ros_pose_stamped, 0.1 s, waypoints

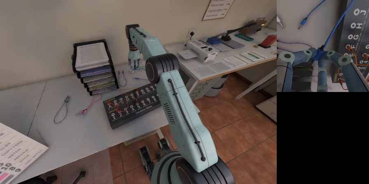R 628 6 935, -6 0 -100, -93 35 6, 6, tips 0 -23 145, 4 1 145, -7 2 146. Base. Camera 54 184 1394, 58 -21 -79, -34 -94 0
pose: {position: {x: 0.6283, y: 0.0056, z: 0.9349}, orientation: {x: 0.568, y: -0.822, z: -0.019, w: 0.026}}
gripper: {position: 0.0062}
thumb: {thumb_x: 0.0000, thumb_y: -0.0225, thumb_z: 0.1453}
index: {index_x: 0.0038, index_y: 0.0012, index_z: 0.1453}
middle: {middle_x: -0.0065, middle_y: 0.0017, middle_z: 0.1465}
base: {forward: 0.0000, left: 0.0000, turn_left: 0.000}

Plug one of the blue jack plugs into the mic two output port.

pose: {position: {x: 0.5368, y: 0.0849, z: 0.9583}, orientation: {x: 0.630, y: -0.741, z: 0.065, w: 0.224}}
gripper: {position: 0.0139}
thumb: {thumb_x: 0.0000, thumb_y: -0.0079, thumb_z: 0.1386}
index: {index_x: -0.0163, index_y: -0.0093, index_z: 0.1304}
middle: {middle_x: 0.0164, middle_y: -0.0098, middle_z: 0.1297}
base: {forward: -0.0001, left: 0.0010, turn_left: 0.000}
